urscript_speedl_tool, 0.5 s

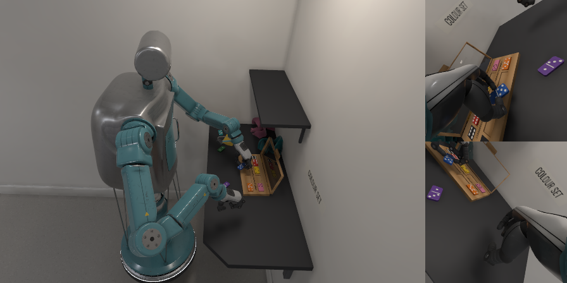R 96 888 684, 0 100 0, 97 0 23, 23, tips 16 21 106, 16 73 108, 6 44 74. L 176 917 973, 0 100 0, -74 0 67, 11, tips 18 -28 107, 18 -64 108, 7 -44 65. Base. Camera 961, 2 61 79, 100 -3 0

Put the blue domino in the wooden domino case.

speedl(in_tool([0.000, 0.000, 0.000, 0.00, 0.00, 0.00]), a=5) # right
rq_move(194) # right
set_thumb([0.000, 0.000, 0.000]) # right
set_index([0.000, 0.000, 0.000]) # right
set_middle([0.000, 0.000, 0.000]) # right
speedl(in_tool([-0.002, -0.063, 0.001, 0.00, 0.02, -0.63]), a=5) # left
rq_move(255) # left
set_thumb([0.000, 0.000, 0.000]) # left
set_index([0.000, 0.000, 0.000]) # left
set_middle([0.000, 0.000, 0.000]) # left
set_base([0.000, 0.000, 0.000])
